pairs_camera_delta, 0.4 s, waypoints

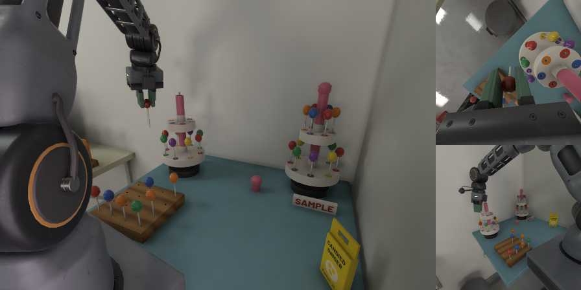R -226 -137 706, -12 84 54, 85 -19 49, 22. Base. Camera 385, -1 -93 -36

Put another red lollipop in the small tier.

position x=+57 y=-54 z=+46 rotation rx=+0.6 ry=+10.2 rz=+4.1 grip=-5 | base forward=+0 left=+0 turn_left=+0.0
